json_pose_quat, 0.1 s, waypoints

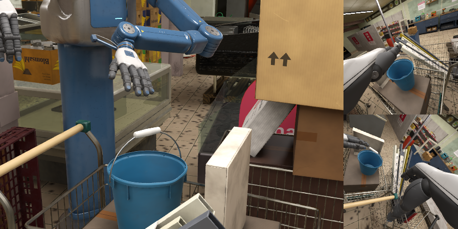R 581 -539 1360, 0 0 -100, 100 0 0, 136, tips 21 -15 175, 30 148 177, 6 149 178, -18 150 173, -40 147 146. L 682 -225 1188, 18 -34 -92, -97 11 -23, 42, tips 79 -147 106, 38 -204 137, 6 -218 145, -25 -206 138, -56 -171 126. Camera 1947 -837 1569, -80 53 -30, 55 84 1
{"right": {"position": [0.581, -0.539, 1.360], "rotation": [0.002, -0.707, -0.707, 0.000], "gripper": 0.136, "thumb": [0.021, -0.015, 0.175], "index": [0.030, 0.148, 0.177], "middle": [0.006, 0.149, 0.178], "ring": [-0.018, 0.150, 0.173], "little": [-0.040, 0.147, 0.146]}, "left": {"position": [0.682, -0.225, 1.188], "rotation": [0.044, 0.638, -0.744, 0.193], "gripper": 0.042, "thumb": [0.079, -0.147, 0.106], "index": [0.038, -0.204, 0.137], "middle": [0.006, -0.218, 0.145], "ring": [-0.025, -0.206, 0.138], "little": [-0.056, -0.171, 0.126]}}

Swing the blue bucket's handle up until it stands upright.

{"done": true}
